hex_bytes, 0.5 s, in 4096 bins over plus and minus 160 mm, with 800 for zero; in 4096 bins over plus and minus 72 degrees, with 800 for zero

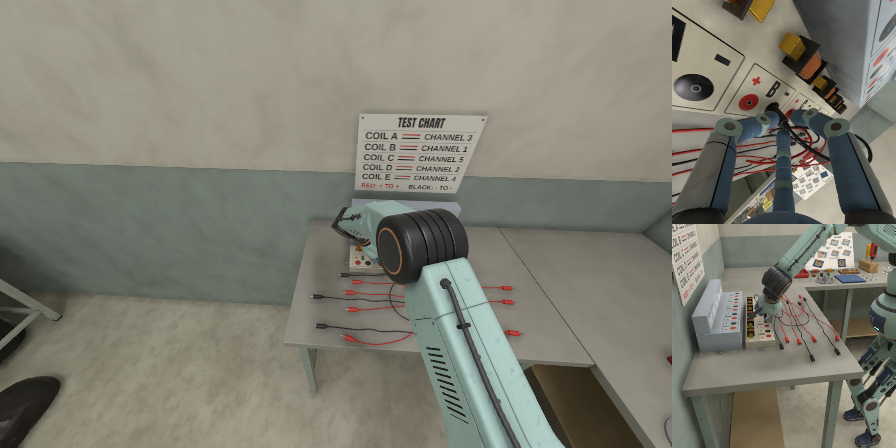R 199 626 528, 66 75 9, 74 -66 9, 18, tips 0 -15 146, 16 9 148, -15 8 148. Base. Camera 691, 0 66 75, 100 0 0

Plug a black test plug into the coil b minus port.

80B8117F4800800800E518008008007D87EC7EF8267FD7EF800800800
